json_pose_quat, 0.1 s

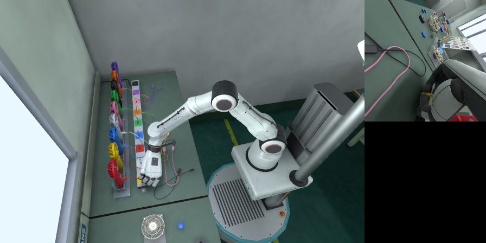R 676 -71 10, 43 1 -90, 6 100 4, 0, tips 25 52 154, 26 80 156, 9 62 99, -14 57 88, -30 56 80. Base. Camera 615 476 1137, -15 -62 -77, -97 25 -1
{"arm": {"position": [0.676, -0.071, 0.010], "rotation": [0.221, 0.033, 0.975, 0.013], "gripper": 0.000, "thumb": [0.025, 0.052, 0.154], "index": [0.026, 0.080, 0.156], "middle": [0.009, 0.062, 0.099], "ring": [-0.014, 0.057, 0.088], "little": [-0.030, 0.056, 0.080]}, "base": [0.000, 0.000, 0.000]}

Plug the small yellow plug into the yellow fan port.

{"arm": {"position": [0.677, -0.070, 0.010], "rotation": [0.220, 0.031, 0.975, 0.013], "gripper": 0.001, "thumb": [0.026, 0.066, 0.147], "index": [0.029, 0.067, 0.149], "middle": [0.009, 0.062, 0.095], "ring": [-0.014, 0.058, 0.085], "little": [-0.029, 0.057, 0.077]}}
